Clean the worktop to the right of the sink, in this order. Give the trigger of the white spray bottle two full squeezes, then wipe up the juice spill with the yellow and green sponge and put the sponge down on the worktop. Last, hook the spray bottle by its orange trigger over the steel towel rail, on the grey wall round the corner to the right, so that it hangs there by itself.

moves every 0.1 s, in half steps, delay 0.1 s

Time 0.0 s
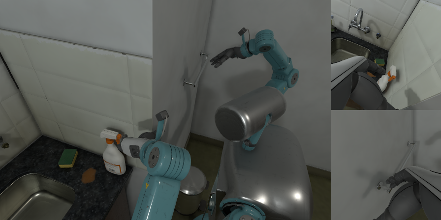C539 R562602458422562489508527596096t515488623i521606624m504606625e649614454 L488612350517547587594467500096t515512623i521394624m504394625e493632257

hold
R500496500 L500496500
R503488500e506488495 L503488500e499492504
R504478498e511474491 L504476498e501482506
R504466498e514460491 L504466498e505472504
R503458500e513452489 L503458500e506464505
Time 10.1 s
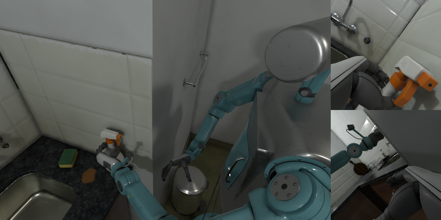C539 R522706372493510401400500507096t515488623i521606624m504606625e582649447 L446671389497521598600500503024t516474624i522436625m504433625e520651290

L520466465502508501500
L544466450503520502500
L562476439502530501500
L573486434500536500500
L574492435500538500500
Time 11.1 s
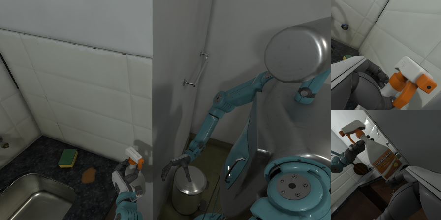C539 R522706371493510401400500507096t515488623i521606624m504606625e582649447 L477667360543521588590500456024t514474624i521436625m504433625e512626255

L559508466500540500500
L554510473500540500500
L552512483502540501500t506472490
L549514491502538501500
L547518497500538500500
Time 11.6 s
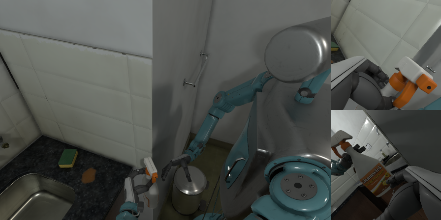C539 R522706372493510401400500507096t515488623i521606624m504606625e582649447 L493670352570521568569500428024t514474624i521436625m504433625e508620255

L544520500500538500500
L543520502500538500500
L543520502500538500500
L544520500500538500500
L546520501500538500500
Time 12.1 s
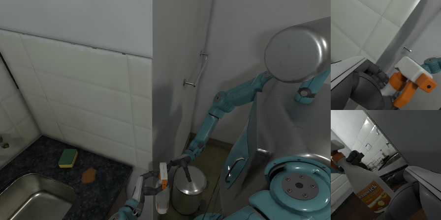C539 R522706372493510401400500507096t515488623i521606624m504606625e582649447 L506676350589521540541500409024t515474624i521436625m504433625e504622265

L546520501500536500500
L543518502500534500500
R499500492 L539516501500530500500
R495502479 L530512502500524500500
R495502476 L519508501500516500500
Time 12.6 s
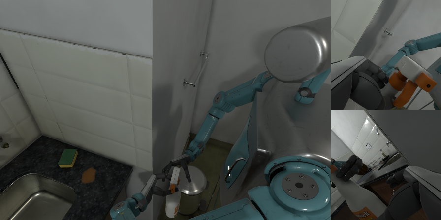C539 R521706370493510401400500507096t515488623i521606624m504606625e582649447 L517682349597521511512500401024t515474624i521436625m504433625e502626277

R499502487502500501500
hold
hold
R500500500 L500496500
hold
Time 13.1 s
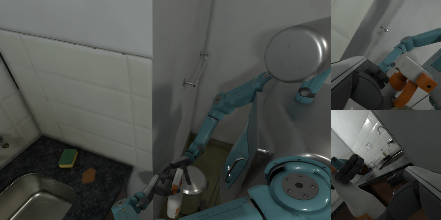C539 R521706368493511401400500507096t515488623i521606624m504606625e582650445 L519682349598521507507500400024t515474624i521436625m504433625e502627280

R501500496t500502501i500498501m500497500
R500502480501500498500t500508501i500492501m500492500
R498504459t500504501i500495501m500499500
R497506446501502498500t500513503i500492502m500495500
R497506443501502498500t500504500i500497500m500496500
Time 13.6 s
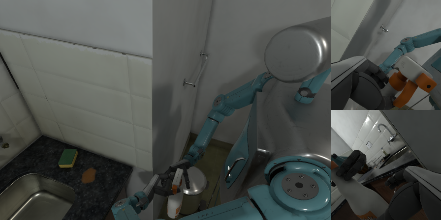C539 R521707362493511401400500507092t515494624i521599626m504602625e581651443 L519682349598521507507500400024t515474624i521436625m504433625e502627280

R497506443i500497500 Lt507472490i499517494m501510496
R497506446m500496500
R500506453t500506501i500496500m500496500
R498504462t499500500i500500499m500498500
R498502479t500499500e492502484
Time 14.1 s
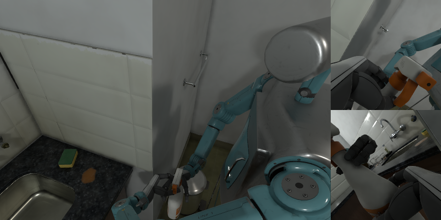C539 R520708349492512401400501508078t515501625i521593626m504595625e581656434 L519682349598521507507501400024t516474624i521436625m504433625e502627280

Rt500497499
Ri500501500
hold
hold
Rt500505500i500493500m500494500
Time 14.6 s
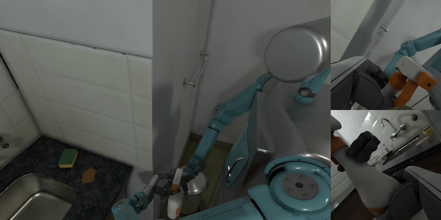C539 R519709347492512401400501508082t515499624i521596625m504595625e579656432 L519682349598521507507501400024t516474624i521436625m504433625e502627280

Rt500511500i500487500m500489500
Rt500512500i500487500m500488500
Rt500512500i500488500m500488500
Rt500511500i500488500m500488500
Rt500505500i500501500m500488500
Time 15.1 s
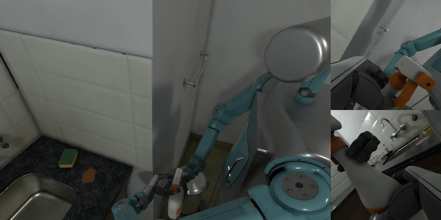C539 R519709347492512401400501508054t515511624i521580625m504580625e580656432 L519682349598521507507501400024t516474624i521436625m504433625e502627280

Ri500497500m500500499
Rt501517498i500490499m500497498
Rt501527495i499483497m500493497
Rt502528494i499482496m500490497
Rt502529494i499479496m500487497 L500498500498502499500
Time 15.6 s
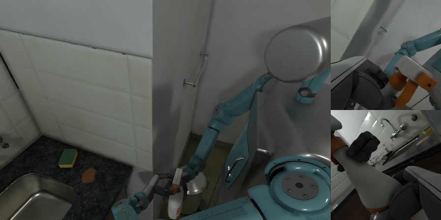C539 R519709347492512401400501508051t515514624i521579625m504580625e580656432 L519682349598521507507501400024t516474624i521436625m504433625e502627280

hold
hold
hold
L500498500t502485496i499509497m500505498
L497498500t501500500i500501500m500501500
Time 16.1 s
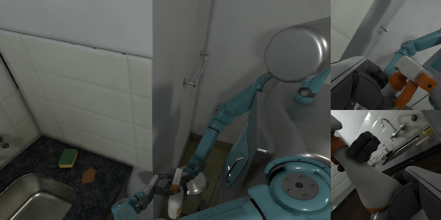C539 R519709347492512401400501508050t515514624i521579625m504579625e580657432 L519682349598520506506500400024t516474624i521436625m505433625e502627281

Lt500501500i500499500m500499500
Lt501501500i501498500m500498500
Lt502501500i500498500m500497500
L496500499t502502500i500497500m500497500
L480496498t502508499i500491500m500492500
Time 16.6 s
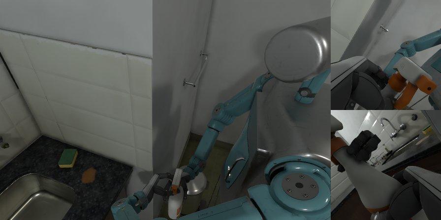C539 R519709347492512401400501508050t514514624i520579625m504579625e579656432 L518682349598520506506500400029t514477624i521434625m504431625e502627281

L459492495500498500500t502514499i500486500m500487500
L445492490500490497500t501518499i500483500m500483500
R499496502498502499500 L443494483499482492500t501522499i500482500m500482500
R503496517500508497500 L456498478498474486500t500516500i500483500m500483500
R507496537501514496500t507529494 L470500476499470482500t499508501m500490500
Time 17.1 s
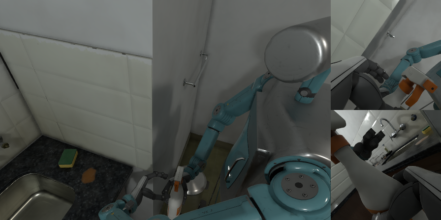C539 R519709347491511401400502509050t512514624i520579625m504580626e580657431 L506680347598516515515499401075t516500624i521411626m504409625e502628283

R513498564499524492500 L479502478499468482500m500496500
R513498581495530489500 L481504481499466482500
R513500591495532486500 L483504483499466482500t500499500
R509498586498534486500 L486504485499468482500
R503496564503534485500e568500522 L488504489499468482500
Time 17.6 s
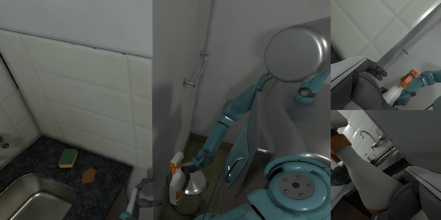C539 R522709366469511406406511532050t513514624i520579625m504579626e594657441 L500680343590501543543493410086t515504625i521403625m504402625e506630272

R498496540511532485500 L490506493499468482500
R495494521515530486500 L491506496497466483500
R495494511519530487500 L494508501497466483500
R494492505521530488500 L498506506499468482500
R493492502523528489500 L499506509499468482500
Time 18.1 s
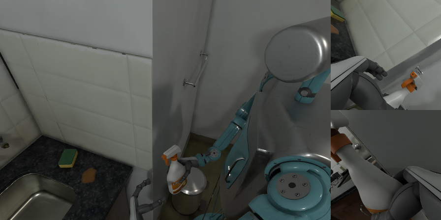C539 R520709375446526420421517559050t514514624i520579625m503579626e613660440 L497682344573488568566482427086t515504624i521403625m504402625e511632261

R490494500523528489500 L499506512499468482500
R492496497523528489500 L499508512499466482500
R494496495524528488500 L501508513499466482500
R492494494525528489500 L502506514499466482500e525510479
R491494496524528490500 L502506514499468482500
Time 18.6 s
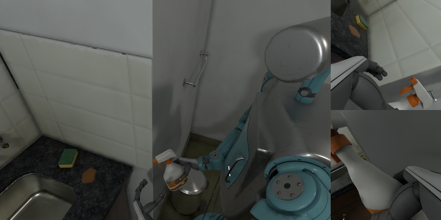C539 R517709376432547444441510580050t514514624i520579625m503579626e615664430 L496683347546479586580468449086t515504624i521403625m504402625e518635254

R491494496524528490500 L501506513497468483500
R490494493524528490500 L502506514497468483500
R491494491521528491500t507529494 L502506514499468482500
R490494493521528491500 L501506516499468482500
R491494496521526491500 L501504516499470484500
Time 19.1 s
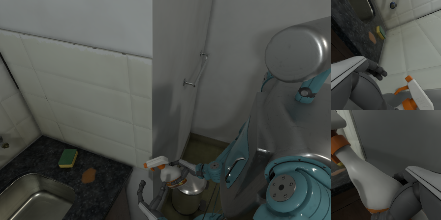C539 R514709376426562474465496593050t515514624i520579625m504579626e612668414 L495685351516476596585454475086t515504624i521403625m504402625e527640250

R492494494519522494500 L502504511499474487500
R495496496512516497500 L501504506500482490500
R498496496507508498500 L502502504499490494500
R500496500t504530493 L500500503
hold
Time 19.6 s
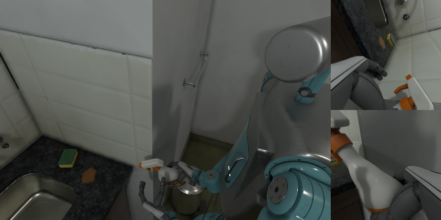C539 R513709376427568494478486597050t516514624i520579625m504579626e607668402 L495686354497477597583446490086t515504624i521403625m504402625e536646249

hold
hold
L504494518498498506500t500495500i500505500m500505500
L507488537496498509500t500492501i500505501m500503500
L506486549497498508500t500499500i500501500
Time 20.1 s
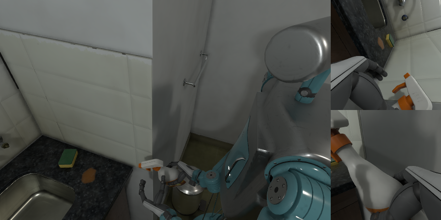C539 R513709376427568493478486597050t515514624i520579625m504579626e607668402 L495685356497478597585448491080t515501625i521406626m504405625e536647250

L502488548496498505500t500496500i500502500m500502500
Rt503529494 L500490544t500488500i500508500m500505500
L500492537t500501500i500499500m500501500
L499494522t500504499i500498499
Lt500506499i500497499m500499500
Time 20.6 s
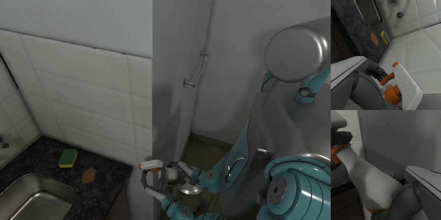C539 R513709376427568493478486597050t514514624i520578625m504579626e607668402 L496682368497480598586450492071t515495625i521409626m504408625e539653257

hold
Lt500501500
hold
Lt500493500i500507500m500506500
Lt500487500i500513500m500511500
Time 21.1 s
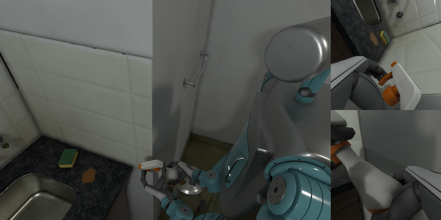C539 R513709376427568493478486597050t514514624i520578625m504579626e607668402 L496682368497480598586450492075t515499624i521408625m504408625e539654258

Lt500487500i500513500m500512500
Lt500488500i500499500m500512500
Lt500501500i500501500m500505500
Lt501490500i500508500m500502500
Lt501479497i499517498m500505498
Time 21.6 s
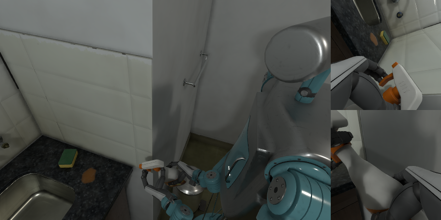C539 R513709376427568493478486597050t514514624i520578625m504579626e607668402 L495682368497480598586450493059t515491624i521416625m504418626e539654258

Lt502469494i499520497m500508497
L502500501m500508498
L500500500t501472494i500523496m500509499
Lt499474494i500524496m500507500
Lt499474494i500524496
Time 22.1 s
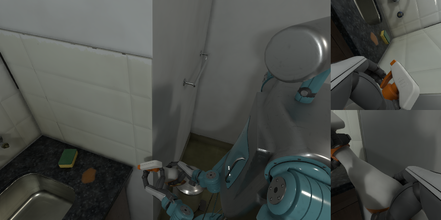C539 R513709376427568493478486597050t514514624i520578625m504579626e606668402 L496682368497480598586450492043t517482624i520421625m504427624e539654258

Lt499472493
Lt499479495i501517497m500503499
Lt500493499i500506499m500501500
Lt500501500i500499500m500499500
Rt505530494 Li500498500m500498500
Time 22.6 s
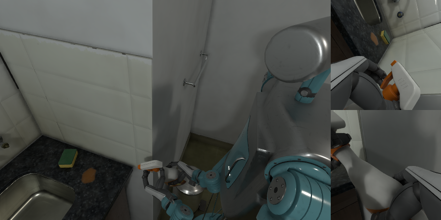C539 R513709376427568493478486597050t514514624i520578625m504579626e606668402 L496682368497480598586450493047t517486624i520420625m504426625e539654258

Lt500498500i500499500m500500499
Lt501497500i500499500m500501499
Lt501500500i500496500m500497500
Lt500506500i500490500m500490500
Lt500508500i500488500m500489500
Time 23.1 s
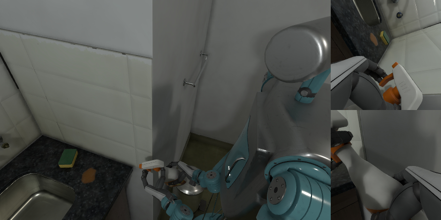C539 R513709376427568493478486597050t514514624i520578625m504579626e607668402 L495682368497480598587451493060t516491624i520414625m504417625e539654258

Lt499506500i501494500m500491500
Lt499502500i501501500m500497500
Li500504500m500501500
Li500503500
hold
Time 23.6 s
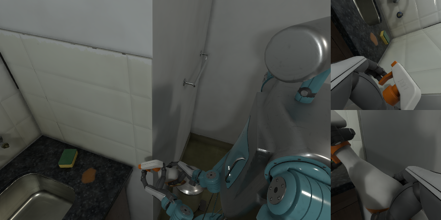C539 R513709376427568493478486597050t514514624i520578625m504579626e607668402 L496682368497480598586450492073t515497624i521409626m504409625e539654258

hold
Lt500495500i500505500m500506500
Lt500489500i500510500m500511500
Lt500489500i500511500m500512500
Lt500489500i500507500m500512500
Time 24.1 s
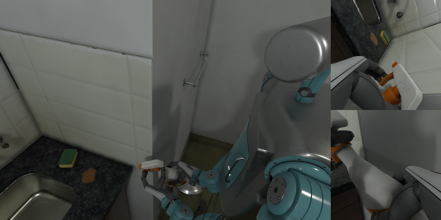C539 R513709376427568493478486597050t514514624i520578625m504579626e607668402 L496682368497480598586450492059t515491625i521416626m504417625e539654258

Lt500496500i500502500m500501500
Lt501484499i500508499m500502499
Lt502473496i499515498m501506498
Lt502471495i499519498m501509498
Lt501471494i500522497m500511498
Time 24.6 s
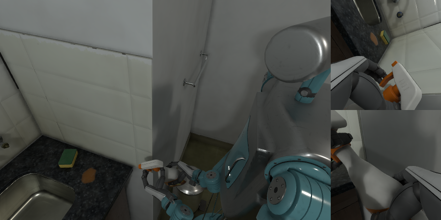C539 R513709376427568493478486596050t515514624i520578625m504579626e607668402 L496682368497480598586450492050t517485625i520418625m504422625e539654258

Lt500473493i500524495m500510498
Lt499473493i501524495m500508499
hold
Lm500505499
Lt499478495i500517497m500504499
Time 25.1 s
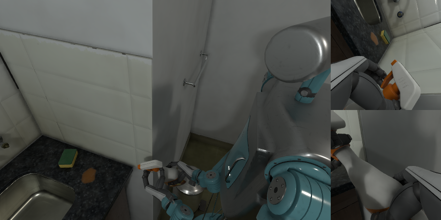C539 R512709376427568493478486597050t515514624i520578625m504579626e606668402 L496682368497480598586450492043t517483625i521421625m504428624e539654258

Lt499492499i500506500m500501500
L498498499500500503500t500501500i500499500m500499500
Lt500501500i500499500m500499500
Lt501498500i500499500m500500499
Lt501497500i500499500m500501499
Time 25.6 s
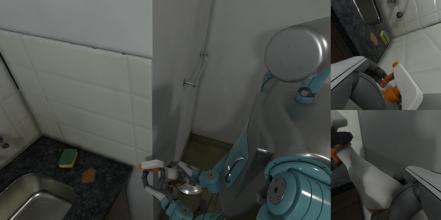C539 R513709376427568493478486596050t515514624i520578625m504579626e607668402 L495682368497480598587450492054t516490625i521418625m504423625e539654258

Lt501500500i500496500m500497500
Lt500505500i500490500m501490500
Lt500511499i500484499m501485499
Li500490499m501486499
Lt499505500i500498500m500494500
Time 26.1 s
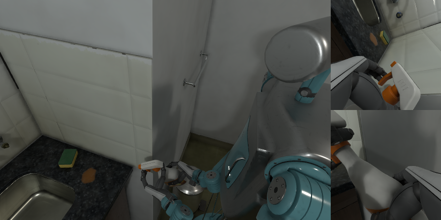C539 R513709376427568493478486597050t514514624i520578625m504579626e607668402 L495682368497479598587451492077t516498624i521404625m504408625e539654258

Li500504500m500500501
Lt500499500
Lm500502500
hold
hold
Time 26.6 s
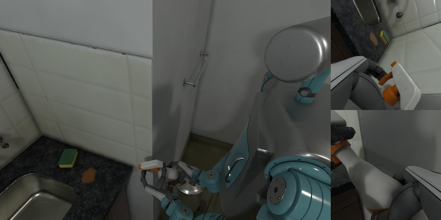C539 R513709376427568493478486597050t514514624i520578625m504579626e607668402 L496682368497479598587451492078t515500624i521407625m504406625e539654258

hold
L502504480t500501500i500499500m500499500
R504498501 L502508457
R512500511499492502500e509502531 L493506435499500502500
R526506526499484504500 L480498426494504505500
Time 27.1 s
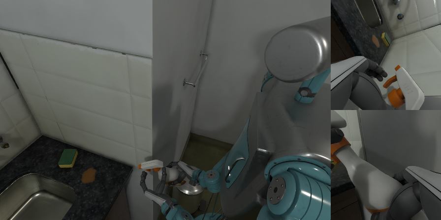C539 R513709376427568493477486596050t514514624i520578625m504579626e607668402 L495683362497480598587451492079t515501624i521406625m504406625e539652255

R541514549500474507500 L452480433487506511500
R554520562499468509500 L428462445481508516500
R564520576499472509500 L415448458477510518500
R566518585499482512500e554462606 L411442465474510518500
R569512589500496510500 L412438478473510517500
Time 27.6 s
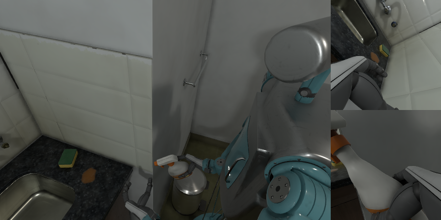C539 R526714390426563475457484589050t514514624i520578625m504579626e619665424 L479675347505495600592461493080t515501624i521406625m504406625e531638244

R566506590500510510500 L414434492473508517500
R561502589501522508500 L416428506473508517500
R558498587503532510500t506530493 L419426516473508517500
R554492582504538508500 L421424524472506514500
R552490578503538507500e528490503 L426424530473504513500
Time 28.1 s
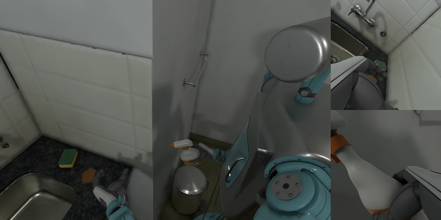C539 R542715413418556488473480594050t515514624i520578625m504579626e631658437 L458658348512521597596474494080t515501624i521406625m504406625e520626244

R549488572502538507500e522490501 L429422533472504514500
R547488571503540510500e520492497 L433420538472504514500
R547486571503540510500 L436418540472502514500
R548484577501538508500 L439418543472500514500
R550482581500538510500 L442416542471500516500
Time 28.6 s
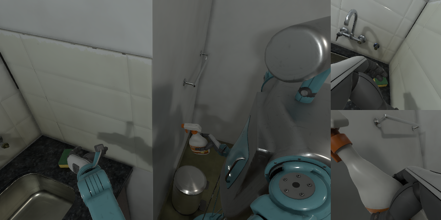C539 R555712434415549518508477597050t515514624i520578625m504579626e637655437 L440638358511545588599485495080t515501624i521406625m504406625e507619257

R550480584502538511500 L444416543471498516500
R551476586502536514500e517482517 L447414543473498517500
R551474589501532516500 L448412541473496517500
R549472592500530517500 L449412540470494518500
R545466592500528520500 L452410539470494518500
